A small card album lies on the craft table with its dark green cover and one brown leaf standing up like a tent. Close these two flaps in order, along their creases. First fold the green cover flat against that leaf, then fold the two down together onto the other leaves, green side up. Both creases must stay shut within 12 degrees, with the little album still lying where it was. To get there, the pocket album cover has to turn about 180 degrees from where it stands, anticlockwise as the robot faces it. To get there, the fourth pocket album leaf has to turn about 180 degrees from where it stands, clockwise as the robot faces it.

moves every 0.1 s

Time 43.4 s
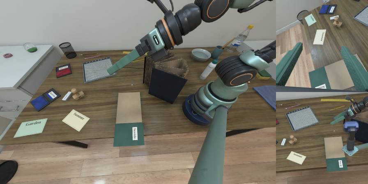C554 R484546308420560500528537589080

hold
R499508501498502497500
R497521502495504492500
R495539503492508484500
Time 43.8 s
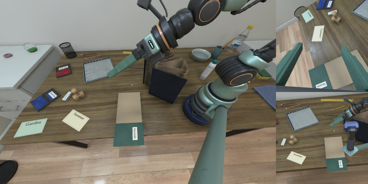C554 R483551308425566500534539586080

R494555504489512478500
R493565505488515474500
R493567506489517473500
R494566506490518473500
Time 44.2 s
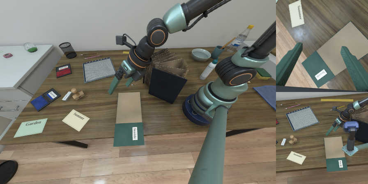C554 R480579310455589501566532568080

R495563505492519474500
R495561505494519475500
R495560505495519476500
R495554505497516478500
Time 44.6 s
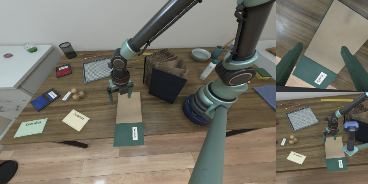C554 R478604312491600500589508544080

R496543504499511485500
R497529503499507492500
R498513501500503497500
hold
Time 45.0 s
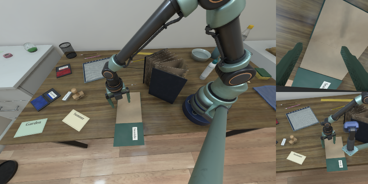C554 R477614313503600500593497536080

R500500500
hold
R500501500
R500503500
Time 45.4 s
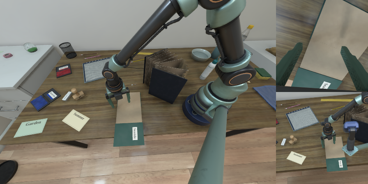C554 R477614313502600500593498536080

R500505500
R500506500
R500506500
R500505500
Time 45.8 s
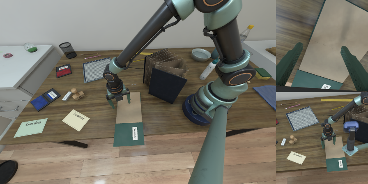C554 R477617313502600500593498536080

R500505500
R500506500
R500506500
R500506500
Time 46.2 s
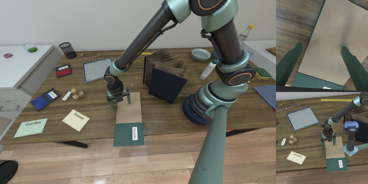C554 R477619313502600500593498536080

R500505500500500501500
R500505500
R500504500
R500504500
